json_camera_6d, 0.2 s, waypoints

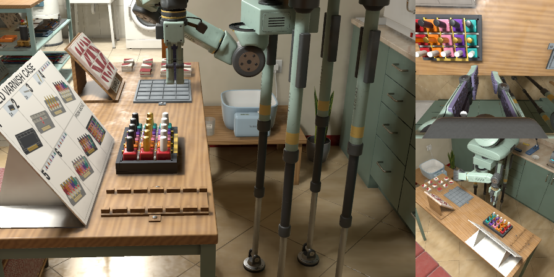R -87 -168 1350, 0 92 40, -5 -40 92, 27. Base. Camera 562, 1 -92 -40
{"arm": {"position": [-0.087, -0.168, 1.350], "rotation": [-0.999, 0.017, -0.048, -0.050, -0.399, 0.916], "gripper": 0.027}, "base": [0.000, 0.000, 0.000]}

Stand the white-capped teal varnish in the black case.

{"arm": {"position": [-0.078, -0.182, 1.360], "rotation": [-0.999, 0.018, -0.047, -0.050, -0.401, 0.915], "gripper": 0.067}, "base": [0.000, 0.000, 0.000]}
